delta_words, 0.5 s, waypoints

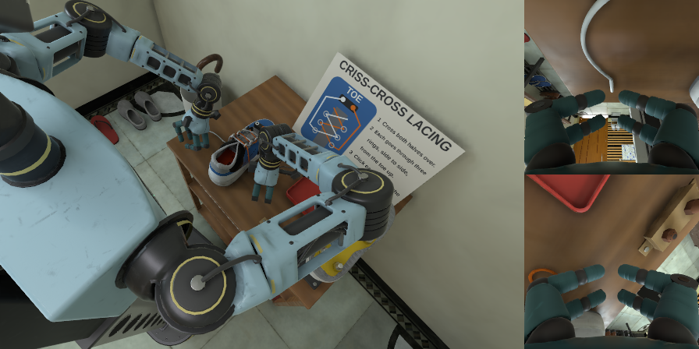R 67 788 307, -8 94 -32, -15 -33 -93, 14, tips 19 -15 109, 19 15 109, -19 15 109, -19 -15 109. L -175 799 477, -37 87 -34, 67 0 -75, 14, tips 19 15 109, 19 -15 110, -19 -15 110, -19 15 110. Base. Camera 820, 8 90 43, 100 -9 0

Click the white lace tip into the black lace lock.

R left 4 down 8 away 9 tipnear 2 ccw 59 tipleft 25 open 1t500500500i500500500m500500500r500500500 L right 0 open 1t500500500i500500500m500500500r500500500 B500500500
